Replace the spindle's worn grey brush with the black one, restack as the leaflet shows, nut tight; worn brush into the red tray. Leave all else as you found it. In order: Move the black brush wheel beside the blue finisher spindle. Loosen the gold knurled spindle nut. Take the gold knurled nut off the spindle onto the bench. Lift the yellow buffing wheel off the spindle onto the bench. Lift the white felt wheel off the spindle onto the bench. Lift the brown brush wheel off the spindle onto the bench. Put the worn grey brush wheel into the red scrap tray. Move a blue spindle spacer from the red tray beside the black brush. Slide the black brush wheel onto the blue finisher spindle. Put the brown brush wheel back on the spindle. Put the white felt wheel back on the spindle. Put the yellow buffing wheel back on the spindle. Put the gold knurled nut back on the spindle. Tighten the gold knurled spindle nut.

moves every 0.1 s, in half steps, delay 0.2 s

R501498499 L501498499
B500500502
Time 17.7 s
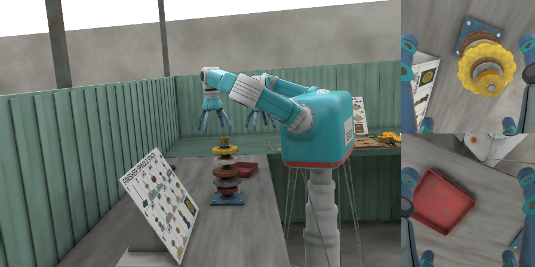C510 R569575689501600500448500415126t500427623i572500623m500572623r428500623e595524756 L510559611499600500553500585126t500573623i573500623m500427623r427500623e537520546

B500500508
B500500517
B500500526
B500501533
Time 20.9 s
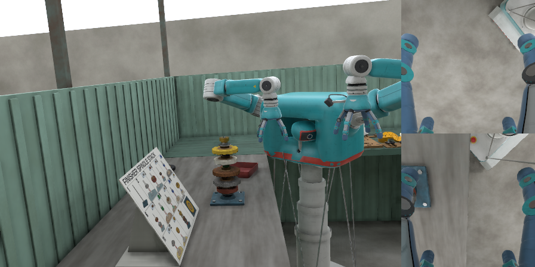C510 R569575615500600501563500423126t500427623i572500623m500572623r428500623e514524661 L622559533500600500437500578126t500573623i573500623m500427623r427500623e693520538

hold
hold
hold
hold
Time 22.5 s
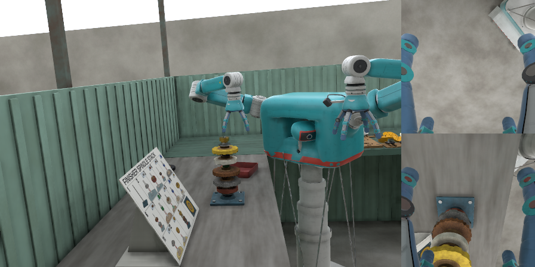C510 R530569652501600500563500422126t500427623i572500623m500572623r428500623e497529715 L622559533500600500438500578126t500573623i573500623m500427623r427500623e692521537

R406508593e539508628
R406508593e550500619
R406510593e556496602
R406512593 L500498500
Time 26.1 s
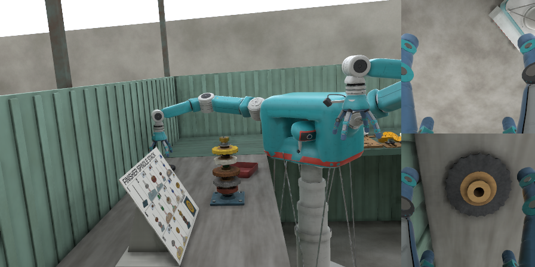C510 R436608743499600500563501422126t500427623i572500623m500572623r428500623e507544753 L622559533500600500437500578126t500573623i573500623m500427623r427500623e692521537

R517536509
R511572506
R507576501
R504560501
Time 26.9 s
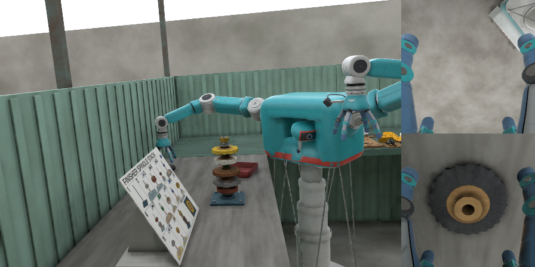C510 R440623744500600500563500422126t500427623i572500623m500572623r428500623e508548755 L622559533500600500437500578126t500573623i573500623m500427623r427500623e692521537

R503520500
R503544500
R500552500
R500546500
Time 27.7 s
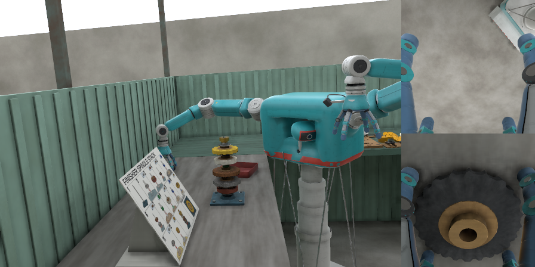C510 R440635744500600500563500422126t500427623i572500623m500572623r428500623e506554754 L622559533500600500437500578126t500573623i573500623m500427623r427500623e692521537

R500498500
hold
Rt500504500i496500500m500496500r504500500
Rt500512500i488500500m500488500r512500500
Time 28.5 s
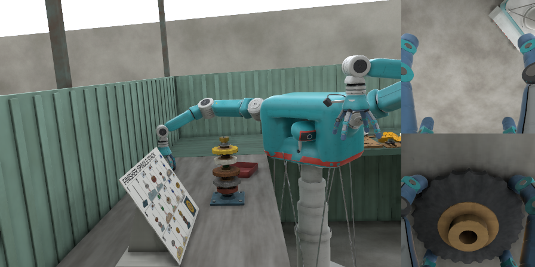C510 R440635744500600500563500422109t500438623i562500623m500561623r439500623e506554754 L622559533500600500437500578126t500573623i573500623m500427623r427500623e692521537

Rt500513503i472500501m500472501r528500501
Rt500527501i454500495m500454495r546500495
Rt500532499i450500492m500451492r549500492
R501498501t500531499r549500492
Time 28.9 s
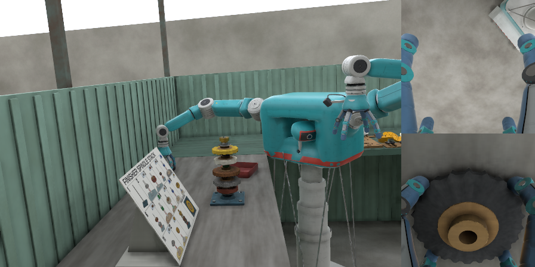C510 R440635744500600500563500422106t500440624i560500624m500559624r440500624e506554754 L622559533500600500437500578126t500573623i573500623m500427623r427500623e692521537

hold
hold
hold
hold
R501498501
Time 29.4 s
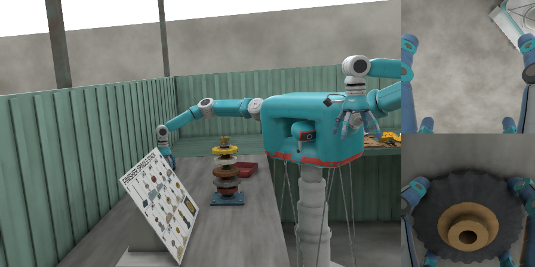C510 R440635744500600500563500423106t500440624i560500624m500559624r441500624e506554754 L622559533500600500437500578126t500573623i573500623m500427623r427500623e692521537

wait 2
R503474503
R501446501e510466507
R503424497
R510420487
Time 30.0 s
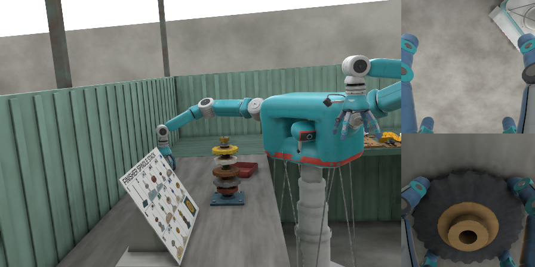C510 R440632745500600500563500422106t500440624i560500624m500559624r441500624e507551755 L622559533500600500437500578126t500573623i573500623m500427623r427500623e692521537

R524436468
R541458442
R557480418
R569492401
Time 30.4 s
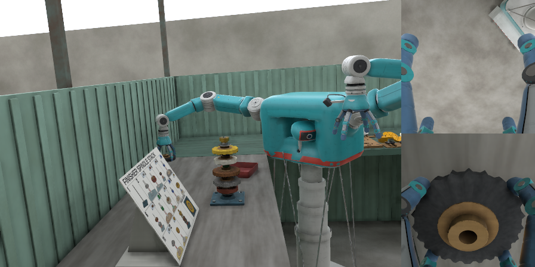C510 R444618739500600500563500422106t500440624i560500624m500559624r441500624e511542758 L622559533500600500437500578126t500573623i573500623m500427623r427500623e692520537

R573496394500500500500
R574496393
R574496393
R576498394
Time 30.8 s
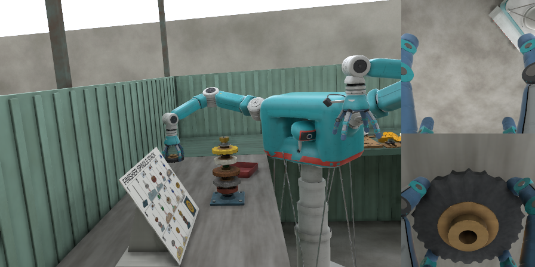C510 R459616718500600500563500422106t500440624i560500624m500559624r441500624e513539759 L622559533500600500437500578126t500573623i573500623m500427623r427500623e692520537

R574498393e475510472
R574498393
R574498393
R574500396
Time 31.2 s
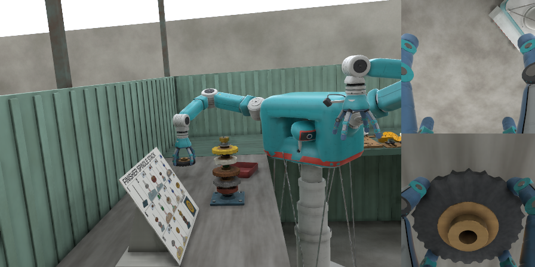C510 R475616694500600500563500423106t500440624i560500624m500559624r441500624e508541754 L622559533500600500437500578126t500573623i573500623m500427623r427500623e692520537

R564510408
R551524427
R531542455
R516556479
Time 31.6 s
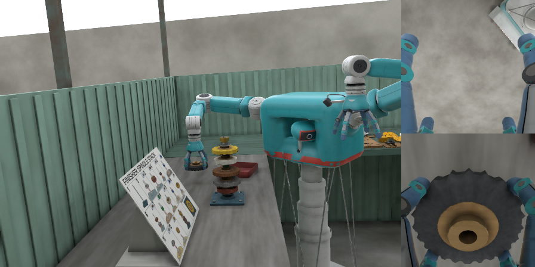C510 R490618673500600500563500423106t500440624i560500624m500559624r441500624e500549742 L622559533500600500437500578126t500573623i573500623m500427623r427500623e692520537

R507558493
R501552499e496522490
R501540501
R501526501
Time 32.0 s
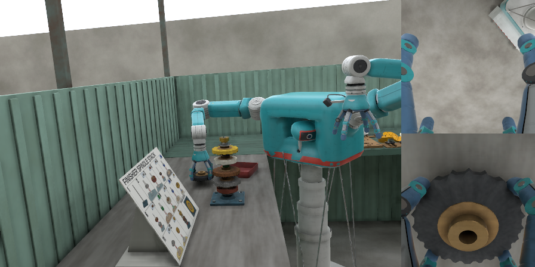C510 R493630669500600500563500423106t500440624i560500624m500559624r441500624e498556738 L622559533500600500437500578126t500573623i573500623m500427623r427500623e692520537

R501512501
hold
hold
Rt500522501i462499497m500462497r538499497
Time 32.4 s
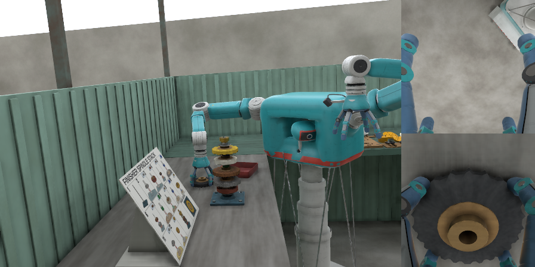C510 R493635669500600500563500423106t500440624i560500624m500559624r441500624e498557737 L622559533499600500437500578126t500573623i573500623m500427623r427500623e692520537

R499502501t500508501i487500501m500487501r513500501
R499500501t500499500i501500500m500501500r499500500
R501498501t500498500i502500500m500502500r498500500
Rt500497500i503500500m500503500r497500500
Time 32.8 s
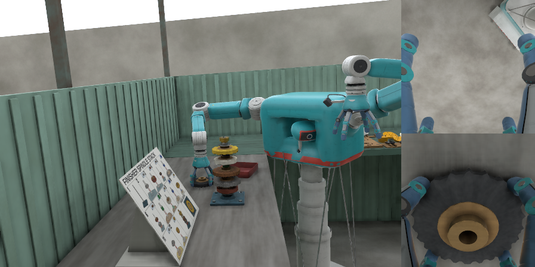C510 R493635669500600500563500423107t500439624i560500623m500560623r440500624e498557737 L622559533500600500437500578126t500573623i573500623m500427623r427500623e692520537

R501492501t500496500i503500500m500503500r496500500
R501476501t500490499i509500500m500510500r490500500
R500454500i509500500
R500430500
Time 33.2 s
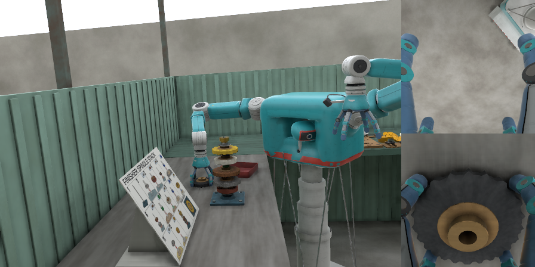C510 R493634669500600500563500423116t500435624i564500623m500564623r436500623e498556737 L622559533500600500437500578126t500573623i573500623m500427623r427500623e692520537

R501414501
R501406501
R503410503
R501428501
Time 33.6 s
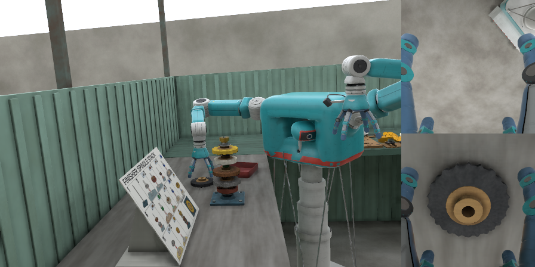C510 R493619669500600500563500423126t500427623i573500623m500572623r428500623e499548740 L622559533500600500437500578126t500573623i573500623m500427623r427500623e692520537

R501450501
R500472500
hold
hold
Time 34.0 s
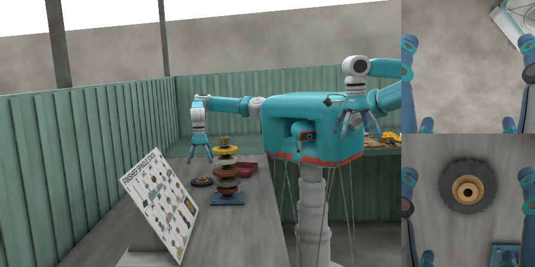C510 R493605669500600500563500423126t500427623i573500623m500572623r428500623e500544741 L622559533500600500437500578126t500573623i573500623m500427623r427500623e692520537

hold
B500500498
B499500492
R501498501 B498500483
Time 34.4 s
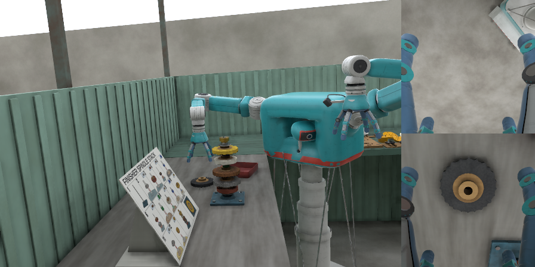C510 R493605669500600500563500423126t500427623i573500623m500572623r428500623e500544741 L622559533500600500437500578126t500573623i573500623m500427623r427500623e692520537

B498500474
B497499466
R501498501 L499498501 B496498458
R500498503500502500500 L497498500 B496497450
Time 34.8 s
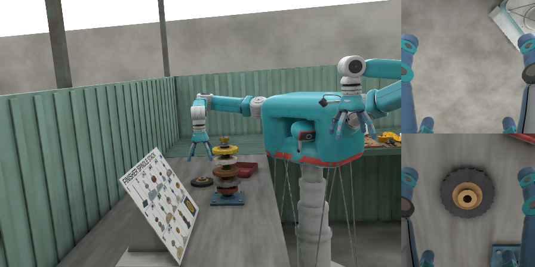C510 R495605676500600500559500419126t500427623i573500623m500572623r428500623e507544749 L616559534499600500442500581126t500573623i573500623m500427623r427500623e685520533

B495496442
B494495436
L501498501 B494493429
R501498501 L499498501 B494491423
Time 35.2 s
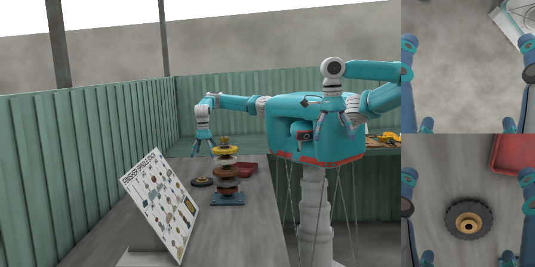C510 R500605695500600500546500411126t500427623i573500623m500572623r428500623e524544766 L600559536500600500454500589126t500573623i573500623m500427623r427500623e667520525

B493490418
R501498501 B492488414
B491485412
B491483411
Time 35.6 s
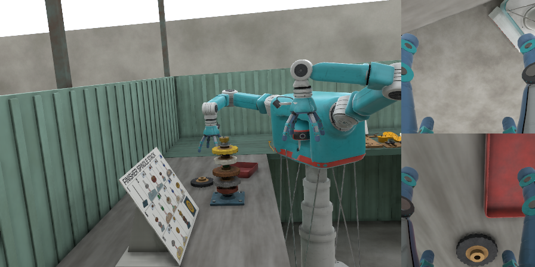C510 R513605719500600500526500403126t500427623i573500623m500572623r428500623e552544785 L576559543500600500474500596126t500573623i573500623m500427623r427500623e638520518

B491481408
B491478409
L500498503 B490476413
B490473417
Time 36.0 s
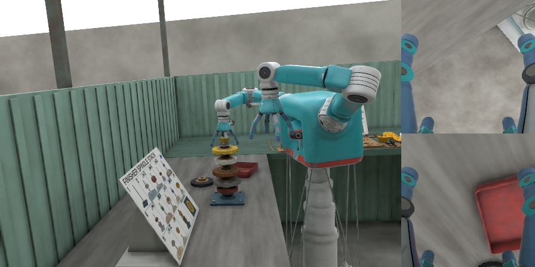C510 R532605744500600500502500400126t500427623i573500623m500572623r428500623e586544798 L552559557499600500498500600126t500573623i573500623m500427623r427500623e606520518

B491471419
B491468423
L500498500 B491467429
R501496499 B492464432
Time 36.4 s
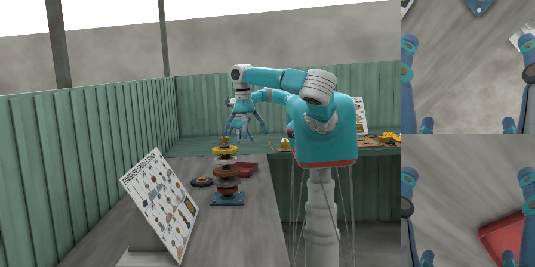C510 R554605761500600500481500402126t500427623i573500623m500572623r428500623e617544802 L533559576499600500519500598126t500573623i573500623m500427623r427500623e579520525

B494463434
B496461439
B498460447
B500459458
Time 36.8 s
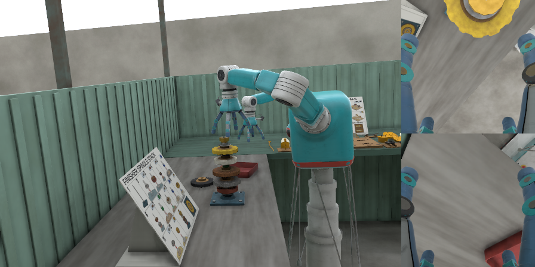C510 R572605770500600500467500406126t500427623i573500623m500572623r428500623e639544801 L524559589499600500533500594126t500573623i573500623m500427623r427500623e562520532

L503498497 B502458467
R499498501 B504457480
hold
R497498497 L500498497
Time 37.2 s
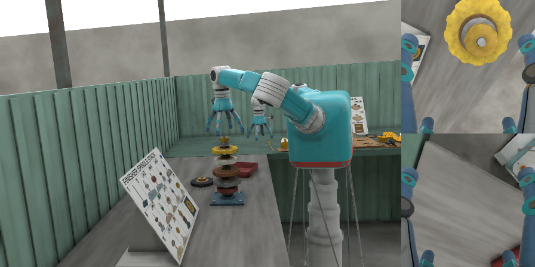C510 R584605774500600500457500410126t500427623i573500623m500572623r428500623e653544799 L518559599499600500543500590126t500573623i573500623m500427623r427500623e551520538

hold
hold
hold
hold
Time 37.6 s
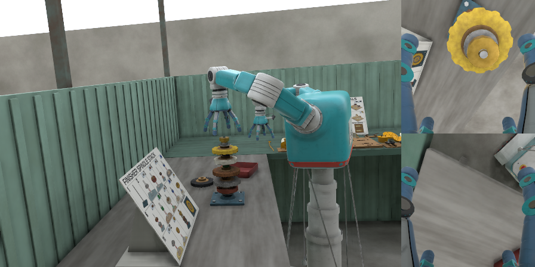C510 R583605774500600500457500410126t500427623i573500623m500572623r428500623e651544799 L517559599500600500543500590126t500573623i573500623m500427623r427500623e552520537

hold
hold
L500482500500518500500t500498500i498500500m500502500r502500500 B500500500
L501466501500536500500t500490500i490500500m500510500r510500500
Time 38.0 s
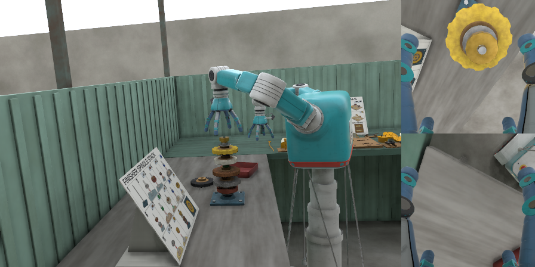C510 R583605774500600500458500409126t500427623i573500623m500572623r428500623e651544799 L518559599499600500542500591126t500573623i573500623m500427623r427500623e553520537

L506458503500548500500t500488500i488500500m500512500r512500500
R497498497 L503456500500552500500t500489500i489500500m500511500r511500500
R492498497500498500500 L501456501500560500500t500492500i489500500m500511500r511500500
R501496499 L506454506500566500500t500494500i489500500m500511500r511500500
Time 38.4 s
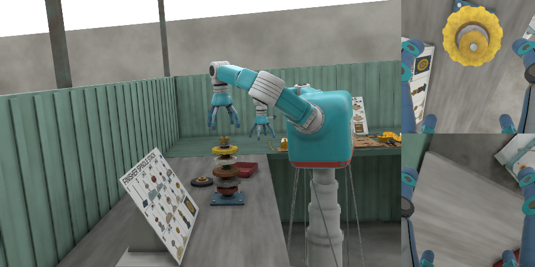C510 R584605774500600500457500410126t500427623i573500623m500572623r428500623e651544799 L518553599500600500566500575111t500562623i562500624m500438624r438500624e552519539

L506464514500570500500t500495500i489500500m500511500r511500500
R504498501500502500500 L500478520500572500500t500495500i489500500m500511500r511500500
R504498501 L498488521500572500500t500494500i496500500m500504500r504500500e491486517
L503494520500570500500t500492500i496500500m500504500r504500500
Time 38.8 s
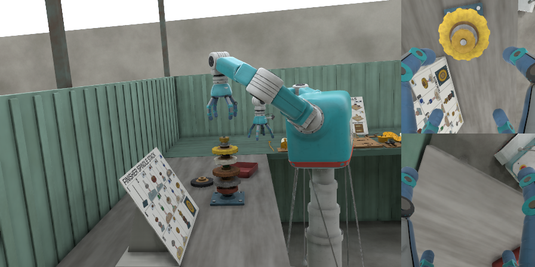C510 R583605774500600500458500409126t500427623i573500623m500572623r428500623e650544799 L519545601500600500594500534091t500555624i550500623m500450623r450500623e549516542

L507502518500570500500t500492500i496500500m500504500r504500500
L506512517501570499500t500500499i494500499m500506499r506500499
L503526514501570499500t500490499i479500496m500521496r521500496
R500498500 L503536511500570500500t500497500i499500500m500501500r501500500
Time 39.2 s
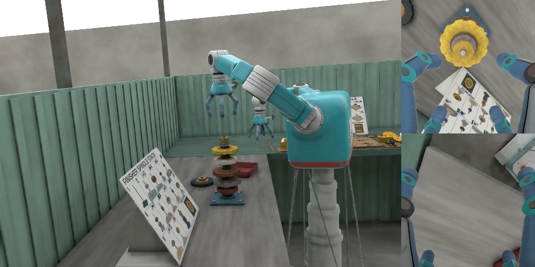C510 R583605774500600500458500409126t500427623i573500623m500572623r428500623e651544799 L519545605500600500598500482077t500546624i545500623m500455623r455500623e547515544

L503538506500564500500t500487499i488500498m500512498r512500498
L503536503500556500500t500501500i509500501m500491501r491500501e501504496
L503534503500548500500
L503528503501540501500i509500501m500491501r491500501
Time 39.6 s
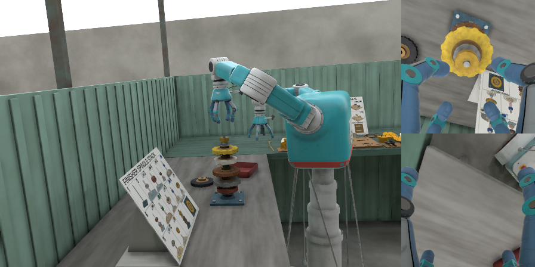C510 R583605774500600500458500409126t500427623i573500623m500572623r428500623e651544799 L519552608500600500578500437059t500538623i534500622m500466622r466500622e547517544

L501518499500522500500
hold
L501498499500500500500
hold
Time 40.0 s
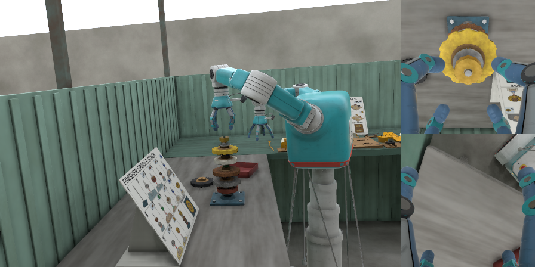C510 R583605774500600500458500409126t500427623i573500623m500572623r428500623e651544799 L519558608500600500561500420071t500542623i542500623m500458623r458500623e547518543

hold
hold
L503496500
L503494500
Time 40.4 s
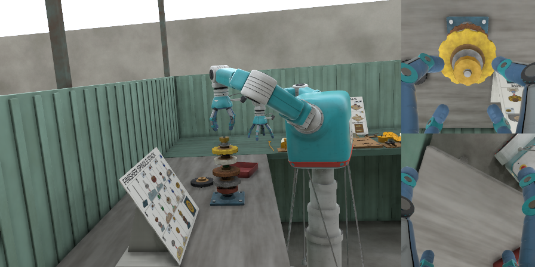C510 R583605774500600500458500409126t500427623i573500623m500572623r428500623e651544799 L519558608500600500561500421071t500542623i542500623m500458623r458500623e547518543

hold
hold
hold
L500522500500508500500t500492500i492500500m500508500r508500500
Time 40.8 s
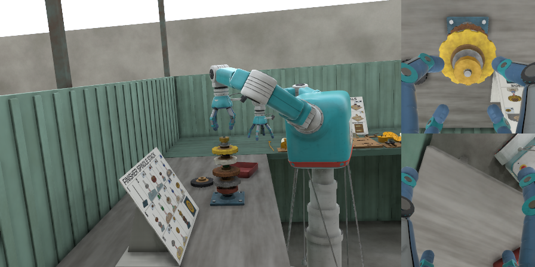C510 R583605774500600500458500409126t500427623i573500623m500572623r428500623e651544799 L519558608500600500561500421071t500542623i542500623m500458623r458500623e547518543

L497548500500514500500t500488500i488500500m500512500r512500500
L497556500500514500500t500488500i488500500m500512500r512500500
L500550500501514499500t500488500i488500500m500512500r512500500
L501532499t500488500i488500500m500512500r512500500
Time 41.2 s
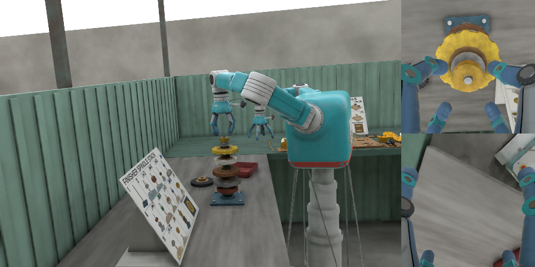C510 R583605774500600500458500409126t500427623i573500623m500572623r428500623e651544799 L519566608500600500554500416052t500532623i533500623m500467623r467500623e546520543

L501514499501504501500t500496500i496500500m500504500r504500500
L501504499t500492496i488500495m500512495r512500495
Lt500482490i474500485m500525486r524500486
Lt500473484i463500475m500536476r535500476
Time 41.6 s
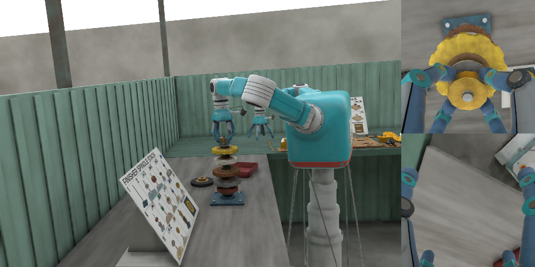C510 R583605774500600500458500409126t500427623i573500623m500572623r428500623e651544799 L519571608500600500551500414037t500525623i526500623m500475623r475500623e546521542

Lr533500478
Lt500475485i465500477m500534478
L500496500r532500480
hold
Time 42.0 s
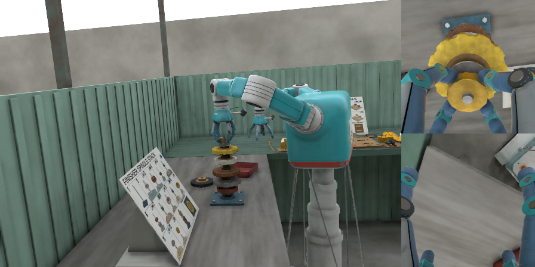C510 R583605774500600500458500409126t500427623i573500623m500572623r428500623e651544799 L519571608500600500550500413034t500523622i525500622m500476622r477500621e546521542

hold
hold
L500496500500488500500
L500496500500476500500
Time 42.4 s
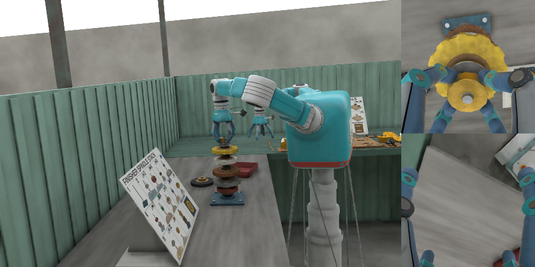C510 R583605774500600500458500409126t500427623i573500623m500572623r428500623e651544799 L519571608500600500550500413034t500523622i525500622m500476622r477500621e546521542

L499496501500458500500
L499496501499438501500
L499496501499414501500
L499496501500394500500e503492503
